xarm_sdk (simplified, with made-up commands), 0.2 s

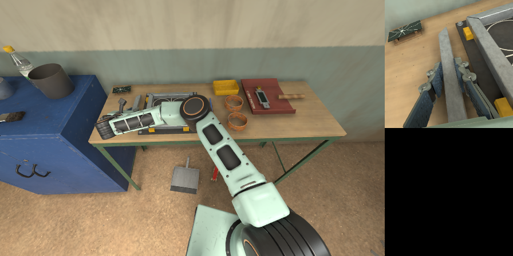R 485 615 846, 82 22 -53, 26 -97 0, 24. Base. Camera -8 154 1454, 59 16 -79, 26 -97 0
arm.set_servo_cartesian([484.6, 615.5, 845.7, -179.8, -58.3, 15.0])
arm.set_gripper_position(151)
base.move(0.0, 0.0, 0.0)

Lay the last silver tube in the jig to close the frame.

arm.set_servo_cartesian([481.0, 613.5, 866.7, -179.7, -58.2, 15.0])
arm.set_gripper_position(94)
base.move(0.2, 0.0, 0.0)
